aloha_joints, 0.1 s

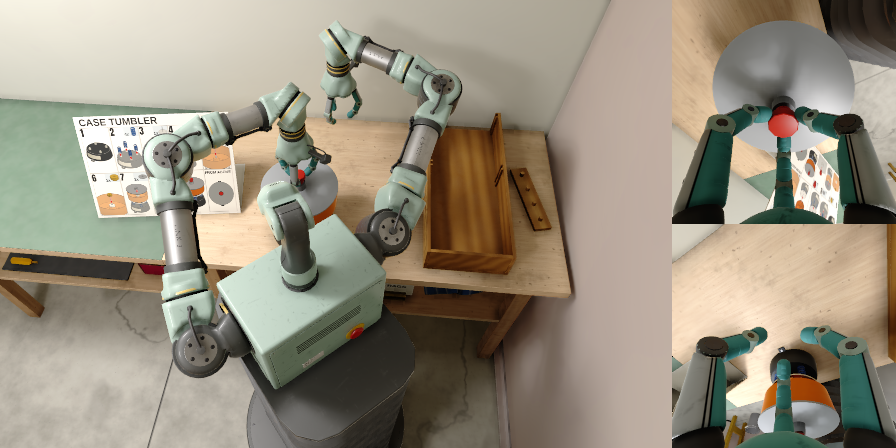R joints 120 60 -109 91 -117 121 -5, 480 -414 220, 0 0 -100, -99 12 0, 44, tips 0 -30 147, 26 15 147, -26 15 146. L joints 118 -15 -90 82 -95 105 -155, 346 -191 238, 0 0 -100, -78 62 0, 29, tips 0 22 146, 20 -12 146, -19 -11 146. Torso joints 344. Base. Camera -389 191 1238, 46 -31 -83, -58 -82 -2
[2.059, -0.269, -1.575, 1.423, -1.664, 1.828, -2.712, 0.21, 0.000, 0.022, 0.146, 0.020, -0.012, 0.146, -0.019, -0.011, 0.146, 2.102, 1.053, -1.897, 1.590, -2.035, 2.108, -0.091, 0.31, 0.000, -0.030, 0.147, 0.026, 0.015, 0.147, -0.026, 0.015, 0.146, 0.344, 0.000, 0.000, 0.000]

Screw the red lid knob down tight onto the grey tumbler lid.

[2.055, -0.269, -1.576, 1.426, -1.666, 1.826, -2.673, 0.21, 0.000, 0.024, 0.146, 0.022, -0.013, 0.146, -0.021, -0.012, 0.146, 2.102, 1.053, -1.897, 1.589, -2.035, 2.108, -0.092, 0.31, 0.000, -0.030, 0.147, 0.026, 0.015, 0.147, -0.027, 0.015, 0.146, 0.344, 0.000, 0.000, 0.000]
